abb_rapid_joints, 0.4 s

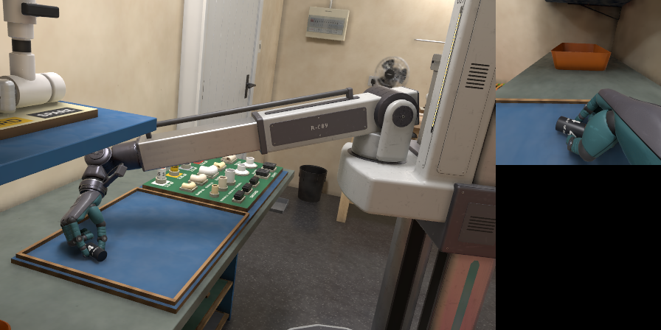R joints -12 75 282 51 -74 -46, 730 311 829, -47 32 -82, 56 83 0, 9, tips 15 28 122, 15 66 122, 6 37 87, -9 31 78, -18 32 70. Torso joints 678. Base. Camera 383 1162 1337, 2 -95 -30, -99 -5 11
MoveAbsJ [-11.6,75.4,281.8,50.7,-74.1,-46.4], vmax, fine, tool0;
g_MoveTo 8.9;
Set_thumb [14.8,27.5,122.4];
Set_index [15.4,66.2,122.4];
Set_middle [6.3,36.7,87.2];
Set_ring [-9.0,31.4,78.4];
Set_little [-18.0,31.9,69.8];
Set_torso [678.1];
Set_base [0.0,0.0,0.0];

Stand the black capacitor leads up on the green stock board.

MoveAbsJ [-11.5,75.7,281.4,50.7,-74.3,-46.2], vmax, fine, tool0;
g_MoveTo 0.0;
Set_thumb [15.8,39.5,118.3];
Set_index [16.4,55.2,120.4];
Set_middle [6.3,34.2,81.3];
Set_ring [-8.9,30.1,73.6];
Set_little [-16.5,30.9,65.6];
Set_base [0.1,0.0,0.0];
